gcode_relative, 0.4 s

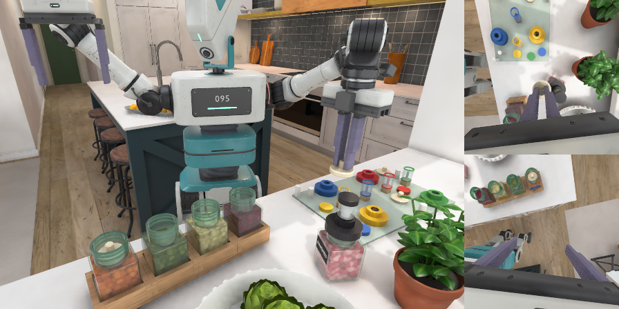R 343 -375 409, 0 0 -100, 0 -100 0, 128. L 554 216 241, 0 -1 -100, 90 44 -1, 15. Base. Camera 1069 -125 500, -91 16 -39, 17 99 0

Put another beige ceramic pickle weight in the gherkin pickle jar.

T1 G91 G1 X-1.0 Y-0.4 Z0.0
T2 G91 G1 X0.1 Y-1.1 Z0.6 A0.0 B0.0 C0.0 S9.3
M100 (base) 0.0 0.0 -11.7
